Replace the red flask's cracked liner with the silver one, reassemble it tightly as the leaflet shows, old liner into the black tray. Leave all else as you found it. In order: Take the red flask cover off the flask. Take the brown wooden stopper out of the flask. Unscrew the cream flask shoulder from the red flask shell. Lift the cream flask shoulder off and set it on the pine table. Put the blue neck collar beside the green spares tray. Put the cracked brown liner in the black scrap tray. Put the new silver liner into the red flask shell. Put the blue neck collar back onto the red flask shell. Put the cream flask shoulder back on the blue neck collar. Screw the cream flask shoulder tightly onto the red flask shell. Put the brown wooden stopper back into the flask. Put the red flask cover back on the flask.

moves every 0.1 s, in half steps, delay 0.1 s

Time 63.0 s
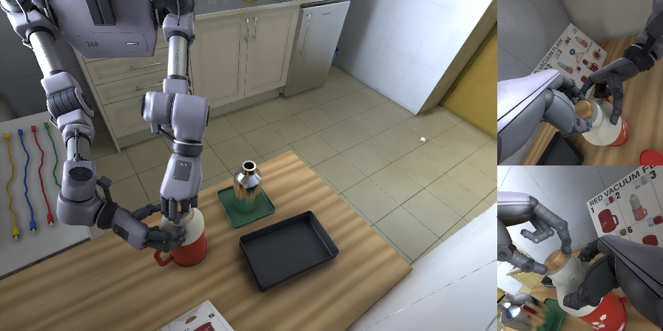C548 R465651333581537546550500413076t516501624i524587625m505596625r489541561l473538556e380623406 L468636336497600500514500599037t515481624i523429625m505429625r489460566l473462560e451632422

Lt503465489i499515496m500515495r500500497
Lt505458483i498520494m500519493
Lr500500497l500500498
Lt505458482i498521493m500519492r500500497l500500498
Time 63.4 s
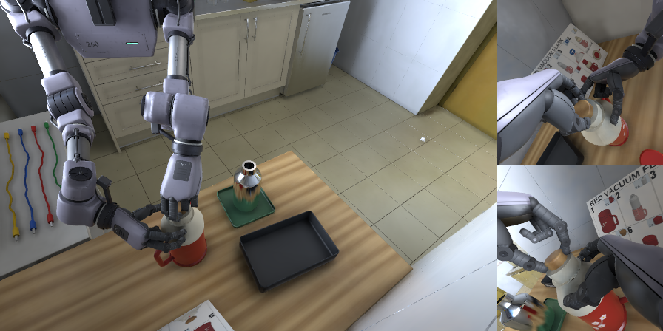C548 R465651333581537546550500413076t516501624i524587625m505596625r489541561l473538556e380623406 L468636336497600500514500599030t515476624i522431625m505431624r489460563l473462558e451632422

Ll500500498
Lr500500497l500500498
Lr500499497l500500498
hold
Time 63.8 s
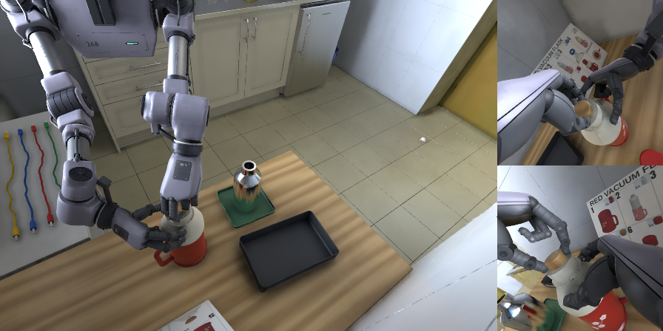C548 R465651333581537546550500413076t516501624i524587625m505596625r489541561l473538556e380623406 L468636336497600501514500599030t514476624i522431625m505431624r489460559l473462555e451632422

L499498498r500499498l500499498
L499496498
L500492500
L500490500r500499499l500499498
L499488498
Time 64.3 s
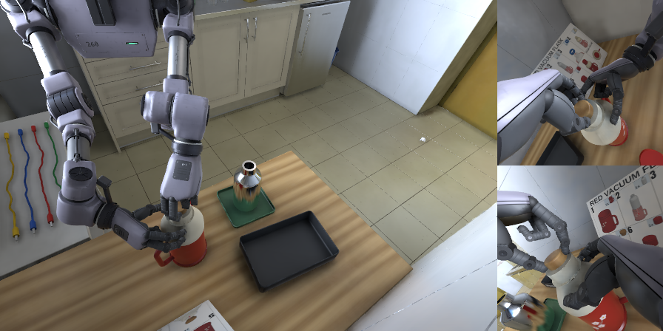C548 R465651333581537546550500413076t516501624i524587625m505596625r489541561l473538556e380623406 L468635336497600500514500599030t514476624i522431625m505431624r488459557l473461553e451632421

L500492500t505465487i499517495m500516494r500499499
L500486500t505466487i499516495r500499499l500499499
L500480500t505467488i499516496m500515495
L498472501t505470490i499514496m500514495
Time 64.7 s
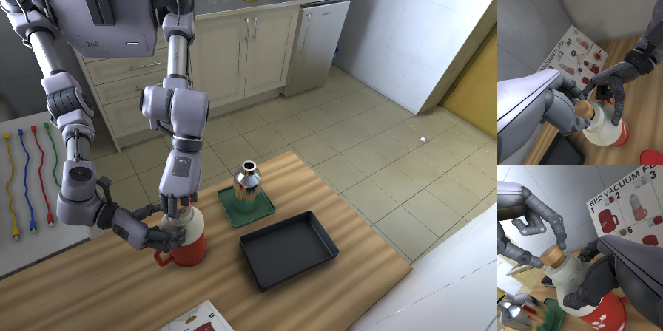C548 R465651333581537546550500413076t516501624i524587625m505596625r489541561l473538556e380623406 L468632336497600500514500599030t514476624i522431625m505431624r488457556l472460551e451630421

L498470501
L500480500t504470490i499515496
L500490500
hold
